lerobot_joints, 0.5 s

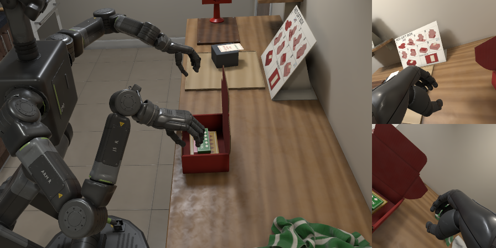R joints 48 42 -23 129 37 -97 37, 482 -220 1076, 30 2 -95, 95 9 30, 26, tips 16 28 124, 21 68 125, 4 71 125, -13 69 122, -28 72 109. L joints 84 72 -79 124 46 -67 84, 495 294 1027, 27 -18 -95, -92 -35 -19, 30, tips 15 -25 124, 21 -69 126, 4 -70 125, -13 -70 121, -27 -72 109. Torso joints 299. Base. Camera 504 -1074 1746, -3 81 -58, 100 -1 -5
{"right_j1.pos": 48.3, "right_j2.pos": 41.7, "right_j3.pos": -22.5, "right_j4.pos": 128.7, "right_j5.pos": 37.2, "right_j6.pos": -96.6, "right_j7.pos": 37.2, "right_grip.pos": 27, "right_thumb_x.pos": 15.7, "right_thumb_y.pos": 28.3, "right_thumb_z.pos": 123.7, "right_index_x.pos": 20.8, "right_index_y.pos": 67.8, "right_index_z.pos": 124.7, "right_middle_x.pos": 3.9, "right_middle_y.pos": 70.5, "right_middle_z.pos": 125.0, "right_ring_x.pos": -12.7, "right_ring_y.pos": 69.5, "right_ring_z.pos": 121.9, "right_little_x.pos": -27.9, "right_little_y.pos": 71.6, "right_little_z.pos": 109.5, "left_j1.pos": 84.4, "left_j2.pos": 72.4, "left_j3.pos": -79.4, "left_j4.pos": 123.9, "left_j5.pos": 46.2, "left_j6.pos": -67.5, "left_j7.pos": 83.6, "left_grip.pos": 31, "left_thumb_x.pos": 15.3, "left_thumb_y.pos": -24.5, "left_thumb_z.pos": 124.4, "left_index_x.pos": 20.6, "left_index_y.pos": -68.7, "left_index_z.pos": 125.6, "left_middle_x.pos": 3.8, "left_middle_y.pos": -70.1, "left_middle_z.pos": 125.2, "left_ring_x.pos": -12.7, "left_ring_y.pos": -70.4, "left_ring_z.pos": 121.2, "left_little_x.pos": -27.2, "left_little_y.pos": -72.1, "left_little_z.pos": 109.4, "t1.pos": 299.4, "forward.pos": 0.0, "left.pos": 0.0, "turn_left.pos": 0.0}

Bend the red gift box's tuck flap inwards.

{"right_j1.pos": 68.5, "right_j2.pos": 24.2, "right_j3.pos": -30.1, "right_j4.pos": 113.9, "right_j5.pos": 32.9, "right_j6.pos": -104.1, "right_j7.pos": 42.8, "right_grip.pos": 31, "right_thumb_x.pos": 14.7, "right_thumb_y.pos": 24.3, "right_thumb_z.pos": 124.7, "right_index_x.pos": 20.8, "right_index_y.pos": 68.8, "right_index_z.pos": 125.7, "right_middle_x.pos": 3.9, "right_middle_y.pos": 69.8, "right_middle_z.pos": 125.0, "right_ring_x.pos": -12.7, "right_ring_y.pos": 69.4, "right_ring_z.pos": 121.9, "right_little_x.pos": -27.9, "right_little_y.pos": 72.3, "right_little_z.pos": 109.4, "left_j1.pos": 82.8, "left_j2.pos": 72.3, "left_j3.pos": -80.2, "left_j4.pos": 108.8, "left_j5.pos": 73.2, "left_j6.pos": -38.7, "left_j7.pos": 72.9, "left_grip.pos": 31, "left_thumb_x.pos": 15.3, "left_thumb_y.pos": -24.4, "left_thumb_z.pos": 124.5, "left_index_x.pos": 21.6, "left_index_y.pos": -69.4, "left_index_z.pos": 125.6, "left_middle_x.pos": 3.8, "left_middle_y.pos": -69.8, "left_middle_z.pos": 125.3, "left_ring_x.pos": -12.7, "left_ring_y.pos": -70.3, "left_ring_z.pos": 121.3, "left_little_x.pos": -27.3, "left_little_y.pos": -71.9, "left_little_z.pos": 109.4, "t1.pos": 298.6, "forward.pos": 0.0, "left.pos": 0.1, "turn_left.pos": 0.0}
